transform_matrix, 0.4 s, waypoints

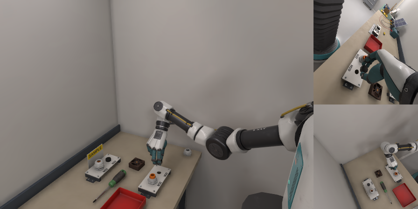R 527 -322 93, 0 0 -100, -7 100 0, 21, tips 15 29 124, 24 64 125, 6 65 125, -10 43 56, -22 42 51. Base. Camera 147 416 693, 44 -82 -37, -88 -48 1
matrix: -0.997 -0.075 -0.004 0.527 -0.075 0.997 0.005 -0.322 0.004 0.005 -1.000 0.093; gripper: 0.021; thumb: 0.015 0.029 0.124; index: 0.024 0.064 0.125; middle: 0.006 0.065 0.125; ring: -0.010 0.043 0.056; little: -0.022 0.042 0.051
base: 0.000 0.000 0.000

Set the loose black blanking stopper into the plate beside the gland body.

matrix: -0.997 -0.072 -0.004 0.526 -0.072 0.997 0.004 -0.322 0.004 0.004 -1.000 0.088; gripper: 0.006; thumb: 0.016 0.038 0.121; index: 0.023 0.059 0.124; middle: 0.006 0.062 0.124; little: -0.021 0.041 0.051
base: 0.000 0.000 -0.001
